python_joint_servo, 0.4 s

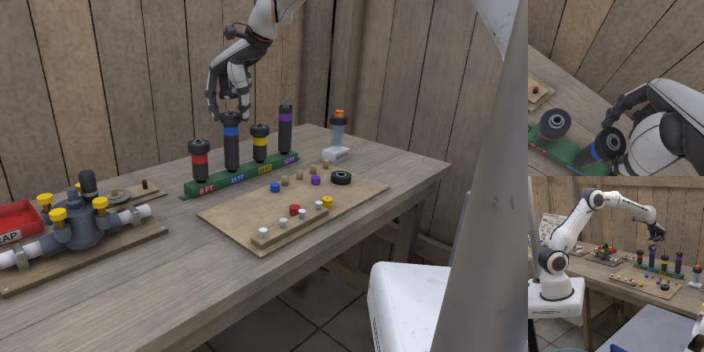R joints -35 36 75 7 40 -38, 648 488 969, 0 0 -100, 62 78 0, 17, tips -1 40 177, 44 93 178, 9 63 99, -14 59 88, -31 58 79. Torso joints 488. Base. Camera -270 280 1218, 90 12 -41, 13 -99 1
arm.servo_j([-0.616, 0.629, 1.308, 0.129, 0.692, -0.665])
arm.gripper.move(0.017)
arm.move_thumb(-0.001, 0.040, 0.177)
arm.move_index(0.044, 0.093, 0.178)
arm.move_middle(0.009, 0.063, 0.099)
arm.move_ring(-0.014, 0.059, 0.088)
arm.move_little(-0.031, 0.058, 0.079)
torso.move(0.488)
base.move(0.000, 0.000, 0.000)

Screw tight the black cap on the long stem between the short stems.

arm.servo_j([-0.616, 0.628, 1.309, 0.127, 0.692, -0.663])
arm.gripper.move(0.012)
arm.move_thumb(0.022, 0.047, 0.174)
arm.move_index(0.026, 0.087, 0.175)
arm.move_middle(0.009, 0.063, 0.098)
